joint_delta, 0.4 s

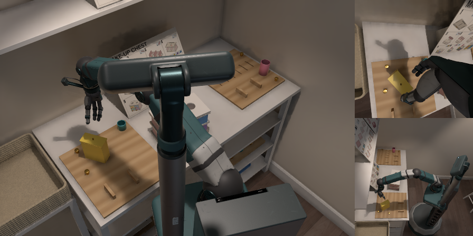R joints -33 49 65 67 57, 553 361 989, -56 24 -79, 72 -33 -61, 66, tips 15 6 125, 21 88 125, 4 87 126. Torso joints 653. Base. Camera -431 253 1980, 67 -16 -73, -23 -97 0

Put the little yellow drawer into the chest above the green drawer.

R495655286702586499t500500499 B500500500
